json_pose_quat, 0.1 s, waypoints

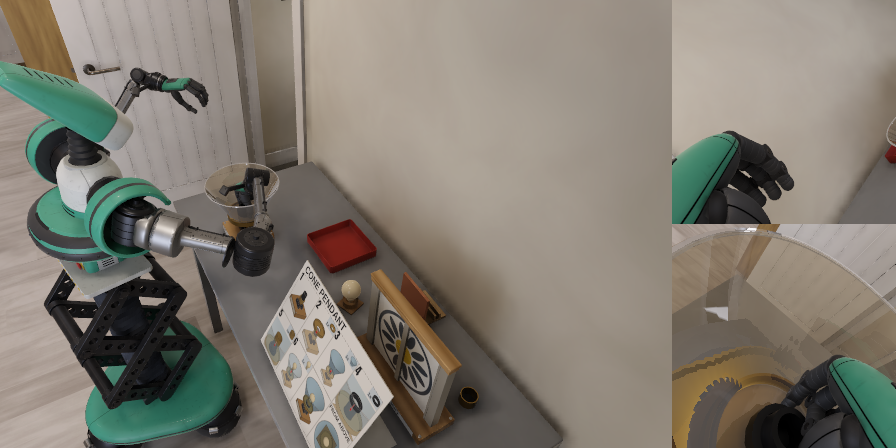R 433 -77 114, 0 0 -100, 21 98 0, 32, tips 14 13 124, 15 77 125, 6 43 68, -10 41 60, -21 40 54. L 507 263 338, 37 -52 -77, -45 63 -63, 35, tips 15 -22 124, 21 -72 125, 4 -72 125, -12 -72 121, -28 -75 109. Base. Camera -212 -1158 1141, 53 53 -66, 72 -70 2
{"right": {"position": [0.433, -0.077, 0.114], "rotation": [0.002, -0.105, -0.994, -0.001], "gripper": 0.032, "thumb": [0.014, 0.013, 0.124], "index": [0.015, 0.077, 0.125], "middle": [0.006, 0.043, 0.068], "ring": [-0.010, 0.041, 0.060], "little": [-0.021, 0.040, 0.054]}, "left": {"position": [0.507, 0.263, 0.338], "rotation": [0.102, -0.287, 0.897, -0.321], "gripper": 0.035, "thumb": [0.015, -0.022, 0.124], "index": [0.021, -0.072, 0.125], "middle": [0.004, -0.072, 0.125], "ring": [-0.012, -0.072, 0.121], "little": [-0.028, -0.075, 0.109]}, "base": [0.000, 0.000, 0.000]}

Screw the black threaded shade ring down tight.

{"right": {"position": [0.432, -0.078, 0.114], "rotation": [0.002, -0.313, -0.950, -0.001], "gripper": 0.018, "thumb": [0.017, 0.029, 0.122], "index": [0.017, 0.056, 0.122], "middle": [0.006, 0.043, 0.065], "ring": [-0.010, 0.041, 0.059], "little": [-0.021, 0.039, 0.053]}, "left": {"rotation": [0.103, -0.287, 0.898, -0.318], "thumb": [0.015, -0.021, 0.124], "middle": [0.003, -0.072, 0.125]}, "base": [0.000, -0.001, -0.001]}
